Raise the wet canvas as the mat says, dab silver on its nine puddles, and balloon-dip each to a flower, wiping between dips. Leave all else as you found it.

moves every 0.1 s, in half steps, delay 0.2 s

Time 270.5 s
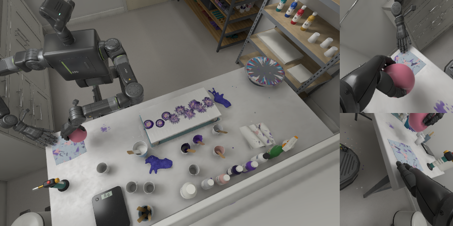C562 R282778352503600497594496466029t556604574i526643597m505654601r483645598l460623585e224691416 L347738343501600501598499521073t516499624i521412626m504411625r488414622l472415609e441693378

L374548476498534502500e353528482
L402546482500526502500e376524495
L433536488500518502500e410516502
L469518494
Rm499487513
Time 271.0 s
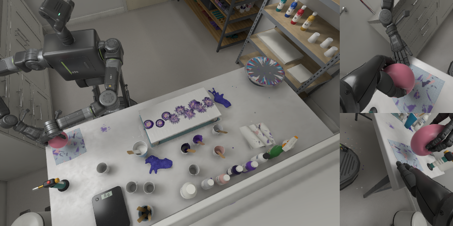C562 R282779352503600497594496466029t556604574i526643597m505654601r483645598l460623585e224691416 L320748338500600501600500497073t516499624i521412626m504411625r488414622l472415609e410699375

hold
hold
hold
hold
hold
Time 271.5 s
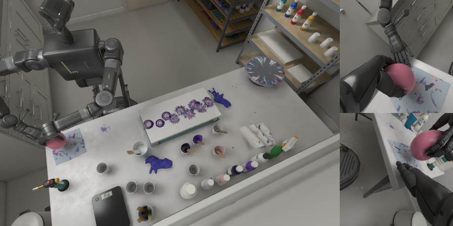C562 R282778352503600497594496466029t556604574i526643597m504654602r483645598l460623585e224691416 L318749338500600500600500495073t516499624i521412626m504411625r488414622l472415609e408699375

L504498501
Rm499486513 L506498501
hold
hold
hold
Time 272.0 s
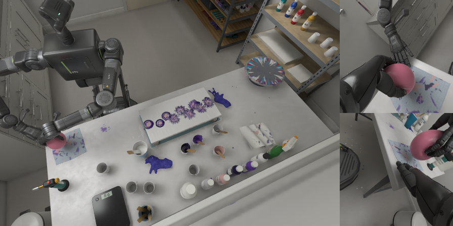C562 R282778352503600497594496466029t556604574i526643597m504653602r483645598l460623585e224691416 L319749338500600500600500495073t516499624i521412626m504411625r488414622l472415609e409699375

L502512502
L503528507500502500500
Rm500487512 L504550509
L506560509
L520554502
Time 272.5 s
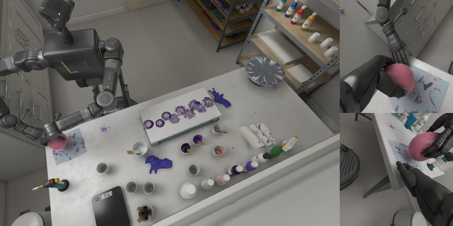C562 R282778352503600497594496466029t556604574i526643597m504653602r483645598l460623585e224691416 L319754339500600500600500495073t516499624i521412626m504411625r488414622l472415609e409702375

L538538494
L564518485
L584508479e563502503
L597500475
L595494475
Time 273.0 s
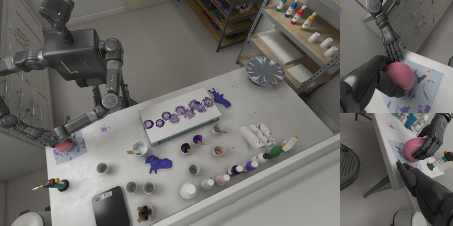C562 R282778352503600497594496466029t556604574i526643597m504654601r483645598l460623585e224692416 L329761337499600500600501494072t516498624i521412625m504411625r488414622l472415609e417707377

Rm500486513 L567480483
L528466493
Rm500487513 L470464508
L425474519
L396490528e423486488
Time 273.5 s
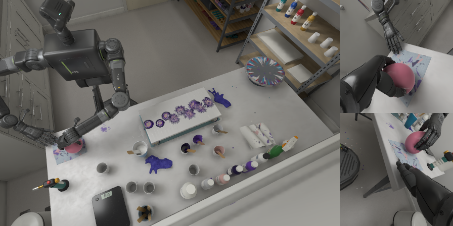C562 R282778352503600497594496466029t556604574i526643597m504653602r483645598l460623585e224691416 L340756334499600500600501495072t516498624i521412626m504411625r488414622l472415609e425705377

L396504528
L428522520
L467536512
L517534497
L549522488
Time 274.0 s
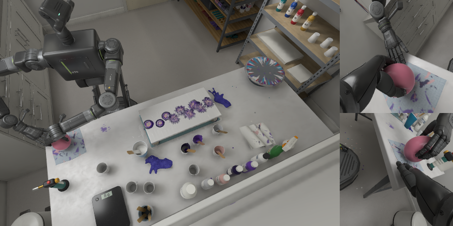C562 R282778352503600497594496466029t556604574i526643597m505654602r483645598l460623585e224691416 L320759339500600500600500494072t516498624i521412626m504411625r488414622l472415609e410705376

L580510478
L595504475
L597492473e569492504
L593480476
L573452482500498498500
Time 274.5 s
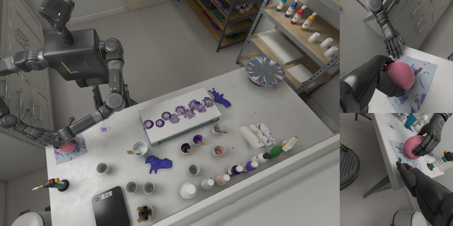C562 R282778352503600497594496466029t556604574i526643597m504654602r483645598l460623585e224691416 L336761335499600500600501495072t516498624i521411625m504411625r488414622l472415609e422707377

L561428490500496498500
L564418505500488498500
L588430520500480498500e598460522
L616452534500470500500e628470543
Rm499487512 L636466542500462500500e642474564
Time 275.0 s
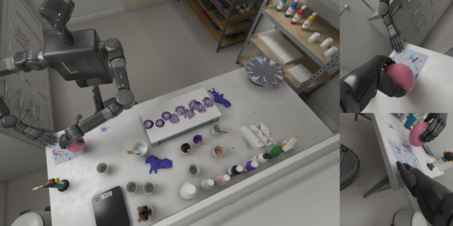C562 R282778352503600497594496466029t556604574i526643597m505653602r483645598l460623585e224691416 L351748333500600500600500500072t516498624i521412626m504411625r488414622l472415609e434701378

L647478549502458500500e642482582
L645476548502456500500e633478597
L645478548500456500500e621478607
Rm499488511 L645476548500456500500e609476616
L647476549502458500500e597476626
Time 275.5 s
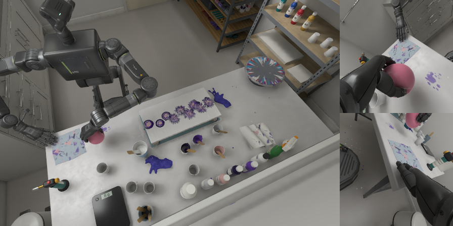C562 R282778352503600497594496466029t556604574i526643597m505653603r483645598l460623585e224691416 L384741344500600500595500531072t516498624i521412626m504411625r488414622l472415609e466695394

L648476547502458500500e581476631
L648478547502458500500e570472637
L648480547500456498500
L646478546500456498500
Rm499488511 L644478546502458498500
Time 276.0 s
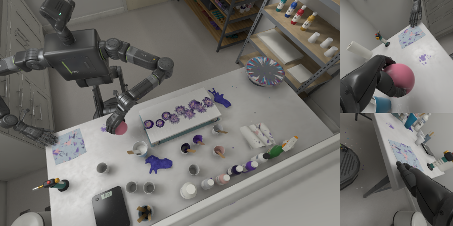C562 R282778352503600497594496466029t556604574i526643597m504653602r483645598l460623585e224692416 L418735355499600499578501563072t516498624i521412626m504411625r488414622l472415609e488690424

L646476546502458500500
L646476546502458500500
L646476546500456500500
Rm500489511 L644478546500456498500
L644478546500458498500
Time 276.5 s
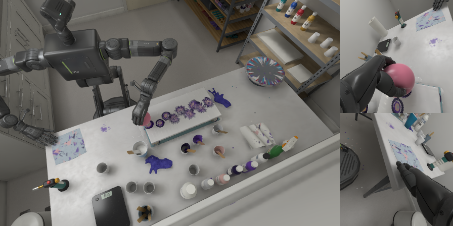C562 R282778353503600497594497466029t556604574i526643597m503653602r483645598l460623585e224691416 L453730367499600499551501586072t516498624i521412626m504411625r488414622l472415609e495683456

Rm501489511 L636480542502460498500
L610482533502468500500
L577488522502476500500
Rm502488512 L541494510
hold
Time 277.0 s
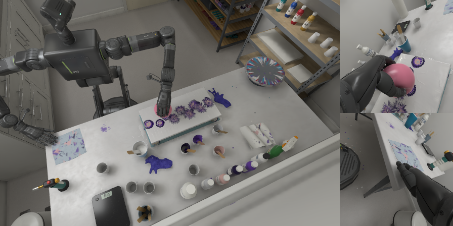C562 R282778353502600497594497466029t556604574i526643597m503653602r483645598l460623585e224692416 L486725377499600500520501598072t516498624i521412626m504411625r488414622l472415609e491678478

L498498498500500498500
hold
hold
hold
Rm502489512
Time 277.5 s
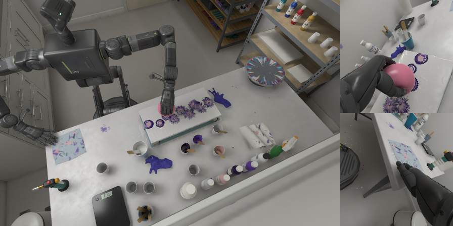C562 R282778353503600497594497466029t556604574i526643597m504653602r483645598l460623585e224691416 L488725378500600500518500598072t516498624i521412626m504411625r488414622l472415609e491678478

hold
L497500495
Rm501491509
hold
Rm501491508
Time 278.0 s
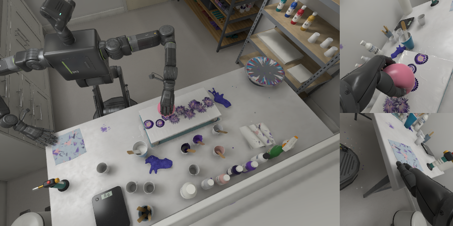C562 R282778352503600497594496465029t556604574i526643597m505653603r483645598l460623585e224691416 L487725378500600500518500598072t516498624i521412626m504411625r488414622l472415609e491678478

Rm501489510
hold
L498506498
L498520498
L498540498
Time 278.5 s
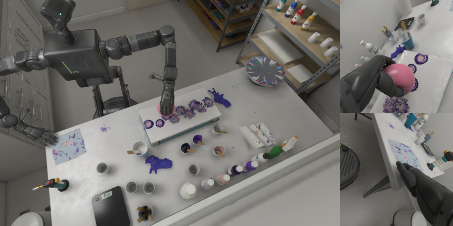C562 R282778353503600497594497465029t556604574i526643597m504653602r483645598l460623585e224691416 L487725378500600500518500598072t516498624i521412626m504411625r488414622l472415609e491678478

L498556498
L498566498
L498566498
L498554498
L498540498
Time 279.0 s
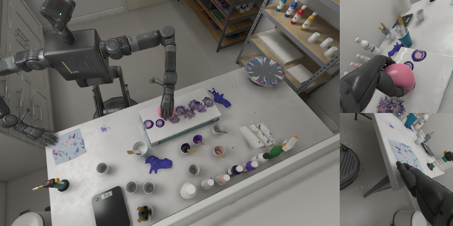C562 R282778353502600497594497465029t556604574i526643597m504653602r483645598l460623585e224691416 L487736378500600500518500598072t516498624i521412626m504411625r488414622l472415609e491678478

L498522498
Rm501489511 L498506498
L498486498e501510504
L498468498e498508510
L498448498e497502505
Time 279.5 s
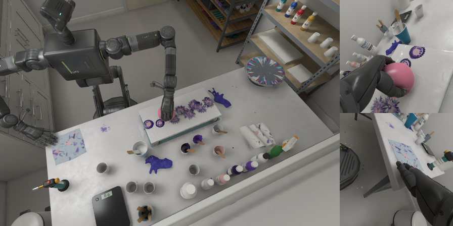C562 R282778353502600498594497465029t556604574i526643597m504654601r483645598l460623585e224692416 L487742378500600500518500598072t516499624i521412626m504411625r488414622l472415609e492678477

Rm502488512 L496436497
L475434493500506500500
L446446485500514500500
L409472477500522500500
L378494467500530500500
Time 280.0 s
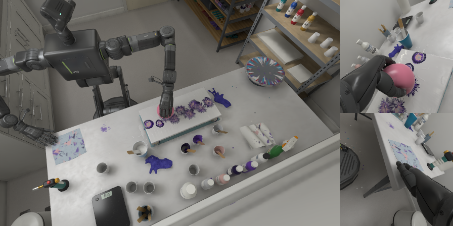C562 R282778353503600497594497465029t556604574i526643597m504653602r483645598l460623585e224691416 L484730377500600500520500598072t516499624i521412626m504411625r488414622l472415609e491679478

L357508462502534500500
L348512463502536500500
L348512465500536500500
L350510465500536502500e505522395
L350512463500538502500e498522381
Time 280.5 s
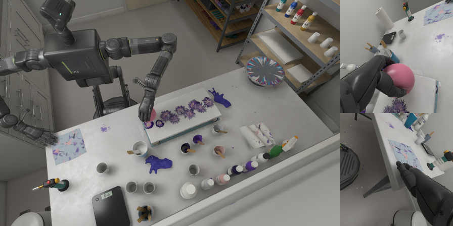C562 R282778352503600497594497465029t556604574i526643597m505653602r483645598l460623585e224691416 L451730370501600500547500588072t516499624i521412626m504411625r488414622l472415609e495683461

L352510463500536500500e486522369
L350512463500536500500e477520363
Rm501488512 L350510465500536500500
L352510463500536502500
Rm500488512 L352510465500536502500
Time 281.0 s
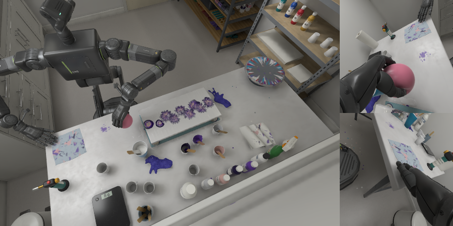C562 R282778352503600497594497466029t556604574i526643597m505654602r483645598l460623585e224691416 L415733361500600500571500570072t516499624i521412626m504411625r488414622l472415609e491688429

L352510465500536502500
L352510465498536500500
L350510465498536500500e396512381
L352510465500536500500e386508391
L354510466500536502500e379508404
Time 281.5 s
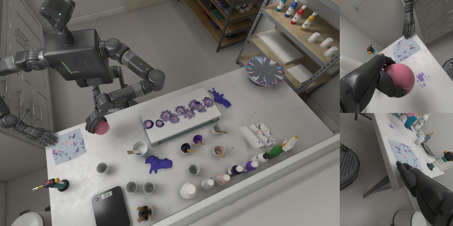C562 R282778352503600497594496466029t556604574i526643597m505654602r483645598l460623585e224691416 L383735354500600500587500549072t516499624i521412626m504411625r488414622l472415609e476692403

L354510466500536502500e370512416
Rm499488512 L354512466498536502500e364512429
L356516466498536502500e355514441
L359530469500536502500e352520455
Rm499487512 L367544471500536502500e351516469
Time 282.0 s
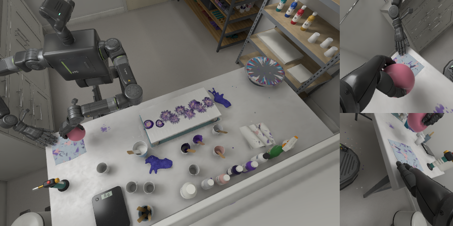C562 R282778352503600497594496466029t556604574i526643597m505654602r483645598l460623585e224692416 L344739345501600500598499518072t516499624i521412626m504411625r488414622l472415609e439695378

Rm499487512 L389548475500530502500e367508483
L419542479498522502500e395508495
L454526486498514502500
L481514494
hold
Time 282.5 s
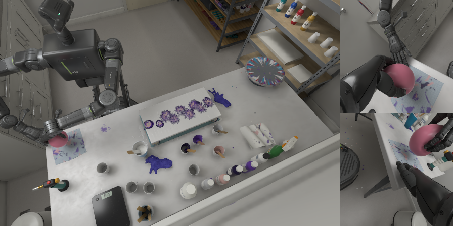C562 R282778352503600497594496466029t556604574i526643597m505654601r483645598l460623585e224692416 L321748340500600500600500496072t516499624i521412626m504411625r488414622l472415609e414697374

Rm499487513
L502498500
hold
hold
hold
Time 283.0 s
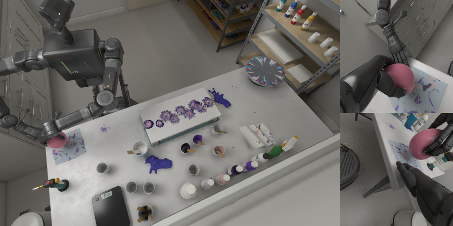C562 R282778352503600497594496466029t556604574i526643597m504654602r483645598l460623585e224692416 L319749339500600500600500495072t516499624i521412626m504411625r488414622l472415609e410699375

L504498503
hold
hold
Rm499486513
hold
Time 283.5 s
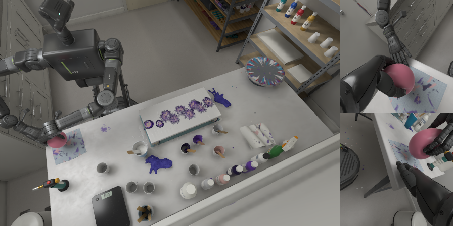C562 R282778352503600497594496466029t556604574i526643597m504654602r483645598l460623585e224692416 L319749340500600500600500495072t516499624i521412626m504411625r488414622l472415609e410699374

L502500500
L502512498
L502528498
L500548498
L502560498
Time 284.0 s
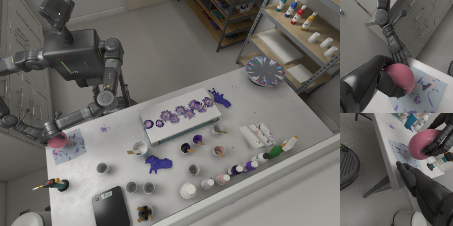C562 R282778352503600497594496466029t556604574i526643597m504653602r483645598l460623585e224692416 L320750340500600500600500495072t516499624i521412626m504411625r488414622l472415609e410699375

L517554495
L539538490
L567516483e547506499
L586508479e563500501
L597500473
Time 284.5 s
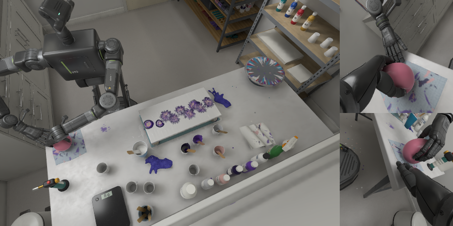C562 R282778352503600497594496466029t556604574i526643597m504653602r483645598l460623585e224692416 L325761338499600500600501494072t516499624i521412626m504411625r488414622l472415609e413706376

L593494474
L567480483
L526466495
Rm500487512 L467464510
L422474521
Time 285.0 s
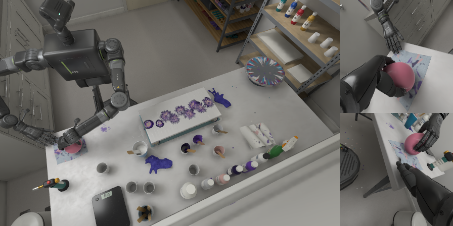C562 R282778352503600497594496466029t556604574i526643597m504653602r483645598l460623585e224692416 L341759334499600500600501495072t516498624i521412625m504411625r488414622l472415609e425705377

L394492529e420488490
L398506528
L433524519
Rm499487513 L472536508
L519532496
